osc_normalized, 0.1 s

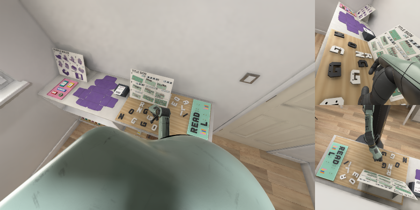R 381 345 70, 1 -1 -100, 29 96 -1, 27, tips 22 24 128, 22 88 130, 8 52 89, -13 48 79. Base. Head 41 58. Camera 82 44 937, 40 34 -85, 65 -76 0

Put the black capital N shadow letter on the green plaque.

[-0.086, 0.114, 0.000, 0.003, 0.004, 0.085, 0.53, 0.000, 0.000, 0.000, 0.000, 0.000, 0.000, 0.000, 0.000, 0.000, 0.000, 0.000, 0.000, 0.000, 0.000, 0.000, 0.000, 0.000]
